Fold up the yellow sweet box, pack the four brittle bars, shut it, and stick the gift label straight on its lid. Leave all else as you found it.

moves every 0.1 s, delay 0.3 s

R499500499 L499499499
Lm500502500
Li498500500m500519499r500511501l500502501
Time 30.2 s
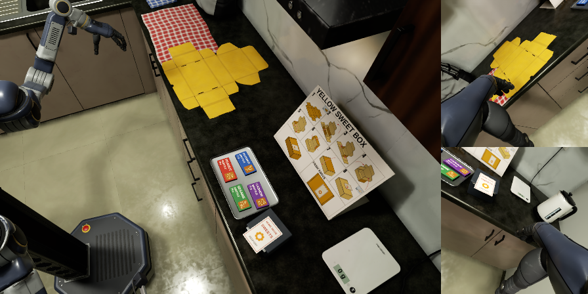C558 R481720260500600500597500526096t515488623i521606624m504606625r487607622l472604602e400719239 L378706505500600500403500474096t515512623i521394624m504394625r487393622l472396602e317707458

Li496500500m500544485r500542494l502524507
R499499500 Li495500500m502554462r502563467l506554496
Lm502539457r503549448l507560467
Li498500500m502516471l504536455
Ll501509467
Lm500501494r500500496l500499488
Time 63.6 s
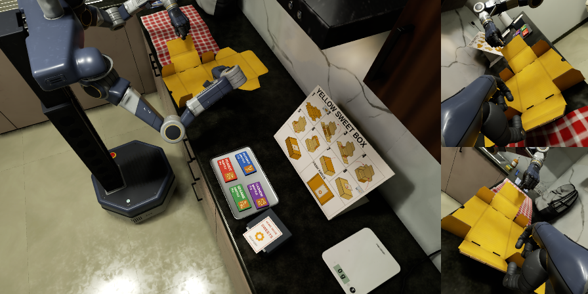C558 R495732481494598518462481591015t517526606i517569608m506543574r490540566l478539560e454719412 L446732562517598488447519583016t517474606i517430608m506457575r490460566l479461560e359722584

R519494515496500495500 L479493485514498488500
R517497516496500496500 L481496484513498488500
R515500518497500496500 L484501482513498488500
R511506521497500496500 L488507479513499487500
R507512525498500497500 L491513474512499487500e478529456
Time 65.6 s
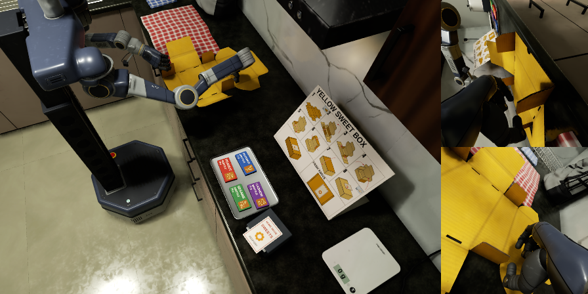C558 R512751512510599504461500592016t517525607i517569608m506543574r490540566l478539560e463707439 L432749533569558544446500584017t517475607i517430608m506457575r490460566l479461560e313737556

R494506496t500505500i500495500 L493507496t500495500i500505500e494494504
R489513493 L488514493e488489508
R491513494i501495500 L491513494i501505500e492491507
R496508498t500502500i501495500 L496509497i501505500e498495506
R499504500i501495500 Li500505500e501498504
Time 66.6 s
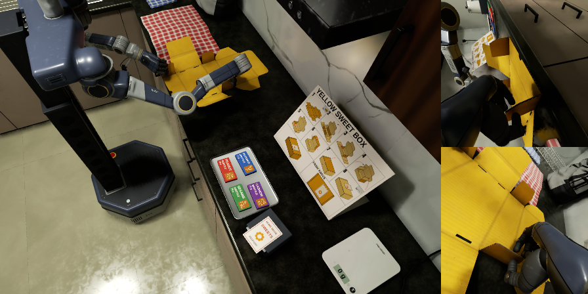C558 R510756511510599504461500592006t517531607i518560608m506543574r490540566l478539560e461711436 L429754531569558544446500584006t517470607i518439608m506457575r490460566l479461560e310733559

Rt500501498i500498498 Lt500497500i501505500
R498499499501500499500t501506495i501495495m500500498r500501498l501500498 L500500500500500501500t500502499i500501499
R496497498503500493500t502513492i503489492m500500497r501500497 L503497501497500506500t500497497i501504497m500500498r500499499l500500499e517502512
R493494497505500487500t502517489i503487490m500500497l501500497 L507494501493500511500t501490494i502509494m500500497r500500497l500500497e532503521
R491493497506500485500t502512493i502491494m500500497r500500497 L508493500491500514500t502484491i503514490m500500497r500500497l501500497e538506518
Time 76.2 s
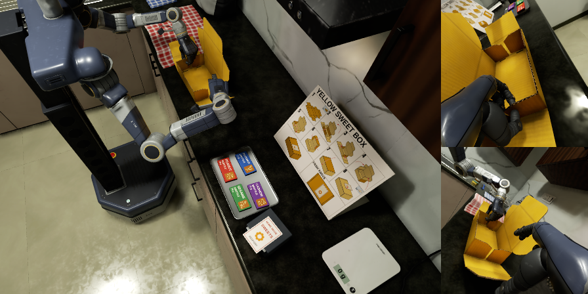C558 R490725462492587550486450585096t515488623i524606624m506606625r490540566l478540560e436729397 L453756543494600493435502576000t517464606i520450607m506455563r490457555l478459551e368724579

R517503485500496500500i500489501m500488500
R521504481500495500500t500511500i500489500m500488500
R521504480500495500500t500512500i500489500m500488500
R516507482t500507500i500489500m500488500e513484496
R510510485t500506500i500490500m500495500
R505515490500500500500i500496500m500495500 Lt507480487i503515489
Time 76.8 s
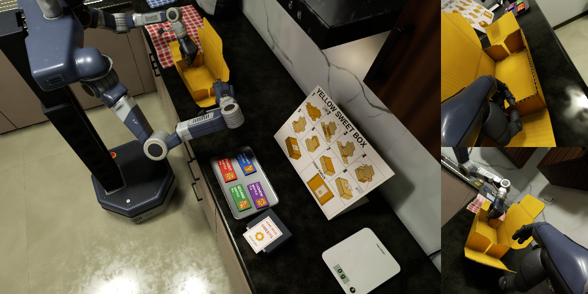C558 R496727457489586549482450585073t515505624i523593626m506592625r490540566l478540560e441725397 L453756543494600493435502576000t517464606i520450607m506455563r490457555l478459551e368724579

R503520495501500500500i500500499m500498500
R501523500503500500500t500512499i500495499m500493499r500500498l500500498
R499524503504500501500t500503500i500498500m500498500r500499500l500499500
R497525504505501501500t500498500m500501500r500500501
R497525505506501501500
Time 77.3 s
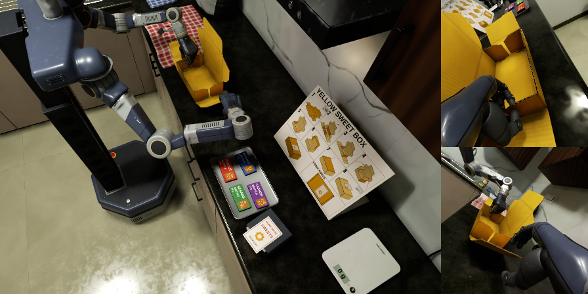C558 R502734450488586550480449583052t515514624i523581625m506580625r490540566l478540560e444721396 L453756543494600493435502576000t518464606i520450607m506455563r490457555l478459551e368724579

R496522507507501501500i500501500
R495518511508501502500
R491513520509500502500
R487509529508500502500e490514510
R484499534505498501500
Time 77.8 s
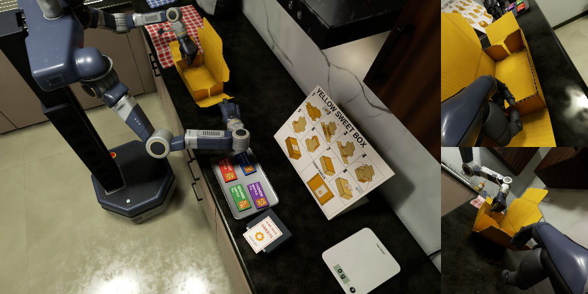C558 R501747453487580559482440578049t515515624i524579625m506580625r490540566l478539560e441727400 L453756543494600493435502576000t518464606i520450607m506455563r490457555l478459551e368724579

R484488535502496500500
R485484535501496500500
R485486535502496500500
R486490533500494500500m501500500
R487493532497492499500e511495508
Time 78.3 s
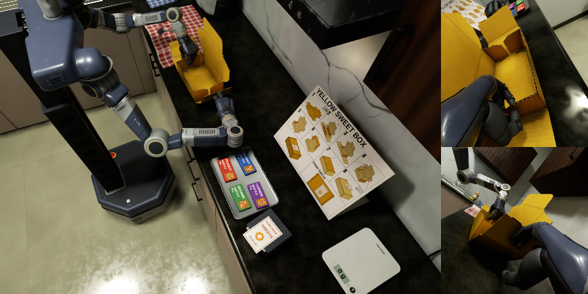C558 R494748468483572567482431570050t515515624i524579625m506580625r490540566l478539560e437734406 L453756543494600493435502576000t518464606i520450607m506455563r490457555l478459551e368724579

R488495532492491497500e515491506
R488497532488491495500
R489499526486494494500
R491501519487498494500
R491503516488500495500i501504501
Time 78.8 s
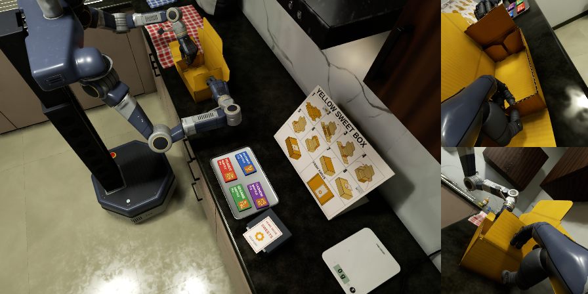C558 R486743486476576561472434570050t515515624i523579625m507580625r490540566l478539560e440733411 L453756542494600493435502576000t518464606i520450607m506455563r490457555l478459551e368724579

R491505515488501495500i501504501 Li503514490
R492508511487502494500i501503500
R493510506485504493500i500502500
R494511504484503493500i499500500e506493497
R497510503483501493500m499500501
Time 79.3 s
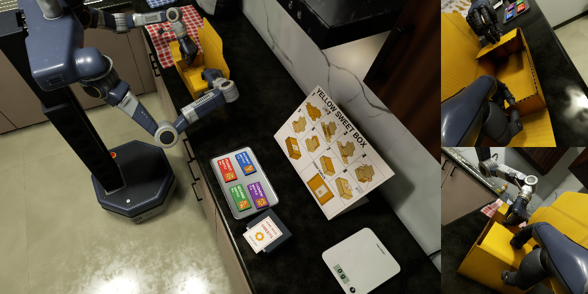C558 R481744496482590540462456582050t515515624i524579626m507580625r490540566l478539560e444730413 L453756543494600493435502576000t518464606i520450607m506455563r490457555l478459551e368724579

R498509503483500493500i500498500
R498508504484500494500
R499507503484500494500
R499506503485500494500
R499504502490500496500
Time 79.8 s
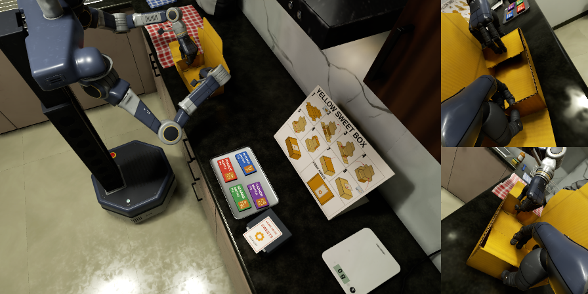C558 R479750497496599511461488591050t515515624i523580626m506580625r490540566l478539560e448726413 L453756543494600493435502576000t518464606i520450607m506455563r490457555l478459551e368724579

R499502500496500498500
Rm501499500
hold
Rt500503500i500496500
Rt500510500i500495500
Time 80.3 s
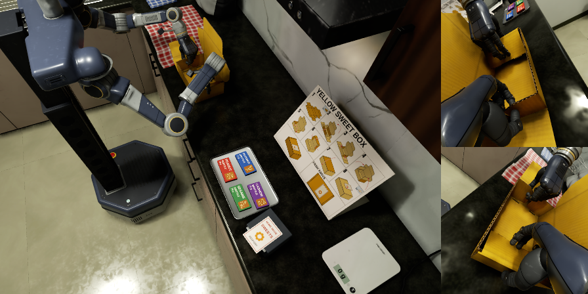C558 R479753498504599490461511592050t515514624i524579626m506580626r490540566l478539560e453721417 L453756543494600493435502576000t518464606i520450607m506455563r490457555l478459551e368724579

Rt500505500i500494500
R500501499501500501500t500504499i500497499m500496499
R501501498502500501500t501517496i499491498m499490497r500500498l501501498
R501501497t503531492i498485497m499485496r500500497
R501500497502500501500t503534489i498484496m499485495r500500497l501501497
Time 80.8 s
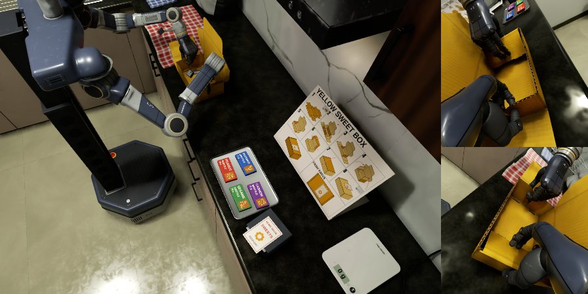C558 R479753497504599491461510592045t515517625i524575626m507579626r490540566l478539560e453721417 L453756543494600493435502576000t518464606i520450607m506455563r490457555l478459551e368724579

Rt503533488i499486496m500488497r500500497
Rt503529489i499488497m500491498r500500497l500500498
Rt502520493i499492498m500495500r500500497l500500498
Rt502514496i500496500m500498501r500500497l500500498
Rt501508498i500500501m500503502r500500497l500501498
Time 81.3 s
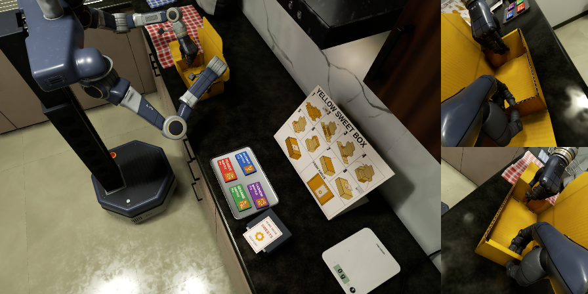C558 R481753495503600493462507592015t515532622i523562623m506564621r490540562l479540556e452722415 L453756542494600493435501576000t518464606i520450607m506455563r490457555l479459551e368724579

R497500503t501505499i501502501m500505502l500501498
R497500502t502515495i500497499m500499500r500501498l500501498
R499500500501500500500t503528489i499490497m500490496
R499500498503500501500t504530488i498489496m500489495l500501499
R499499499504499501500t504531487i498486495m499488495r499501499
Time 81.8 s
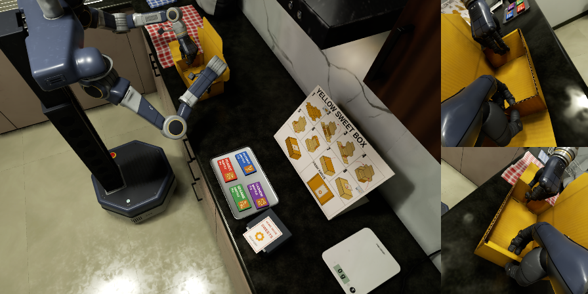C558 R480753496503600494462507592020t515529623i523563624m506566624r490540558l479541553e452722416 L453756543494600493435501576000t518464606i520450607m506455563r490457555l478459551e368724579

R500498498505499502500i498485495m499487495
R500498497506500502500m499486495r500501499
R500499497506500502500i498484494r500502499
R500499497505500502500m499486494 Lt507479486i503514491
R500499497504500502500
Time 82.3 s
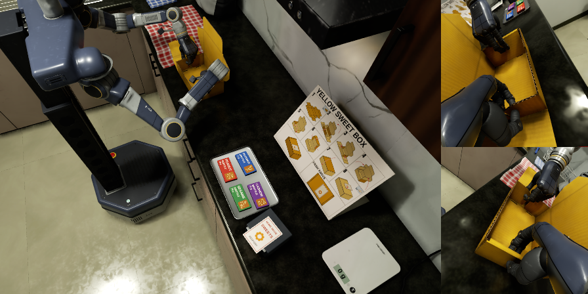C558 R481753495500600500461500592013t514534623i523561624m506563624r490542557l478542551e450724414 L453756543494600493435502576000t518464606i520450607m506455563r490457555l478459551e368724579

R501499497504500502500
R501499497503500501500
Rt505527488m500485492e501498497
hold
hold
